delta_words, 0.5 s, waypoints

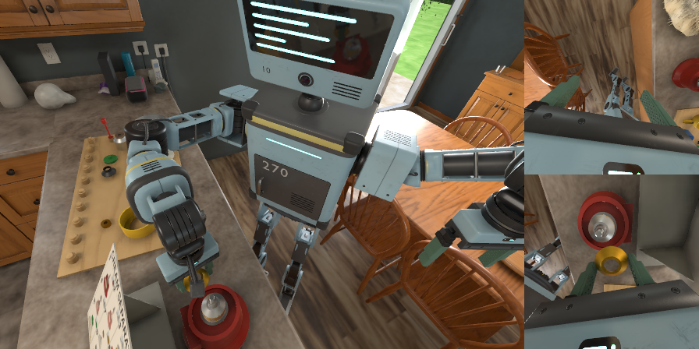R -119 569 243, 0 100 0, -79 0 -61, 57. L 391 409 222, 0 100 0, -100 0 -1, 110. Base. Camera 797, 4 69 72, 100 -6 0

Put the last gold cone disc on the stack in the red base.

R right 38 down 8 near 30 ccw 3 close 5 L right 0 tipaway 0 B500500500
